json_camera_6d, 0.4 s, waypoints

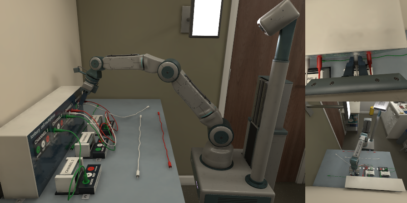R -368 2 1118, -46 84 27, -5 -33 94, 10. Base. Camera 530, 2 -95 -32
{"arm": {"position": [-0.368, 0.002, 1.118], "rotation": [-0.887, -0.422, -0.190, -0.045, -0.329, 0.943], "gripper": 0.010}, "base": [0.000, 0.000, 0.000]}

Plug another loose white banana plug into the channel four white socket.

{"arm": {"position": [-0.368, 0.004, 1.119], "rotation": [-0.887, -0.422, -0.190, -0.045, -0.329, 0.943], "gripper": 0.025}, "base": [0.000, 0.000, 0.000]}
